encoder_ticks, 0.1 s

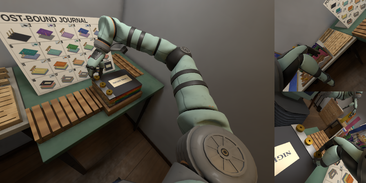R joints 103 72 -73 83 -77 100 76, 560 -215 114, -1 -2 -100, -29 96 -1, 10, tips 13 24 104, 13 55 105, 5 38 53. L joints 90 105 -30 134 132 -105 92, 431 271 233, 0 0 -100, -100 0 0, 81, tips 13 10 103, 18 -89 104, 3 -90 105. Torso joints 111. Base. Head -44 32. Camera 224 -62 411, 41 -60 -69, -66 -72 22
3217,2868,1216,2989,1176,3186,2911,10,13,24,104,13,55,105,5,38,53,3076,3246,1709,3569,3546,851,3100,81,13,10,103,18,-89,104,3,-90,105,111,0,0,2048,1545,2406

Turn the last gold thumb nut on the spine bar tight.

3164,2971,1268,3151,1177,2917,3356,0,16,35,101,15,42,101,5,37,53,3077,3245,1709,3570,3547,848,3102,81,13,10,103,18,-89,104,3,-90,105,111,0,0,2048,1545,2407
